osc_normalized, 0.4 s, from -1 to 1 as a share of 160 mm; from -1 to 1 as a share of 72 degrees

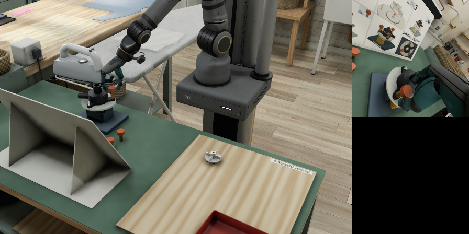R 384 -236 134, 0 1 -100, 69 -72 -1, 18, tips 12 18 104, 13 61 106, 5 36 62. Base. Camera 1377 569 811, -74 -41 -53, -49 87 1

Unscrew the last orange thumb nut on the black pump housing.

[0.003, -0.003, -0.001, -0.003, 0.002, -0.353, 0.56, 0.000, 0.000, 0.000, 0.000, 0.000, 0.000, 0.000, 0.000, 0.000, 0.000, 0.000, 0.000]
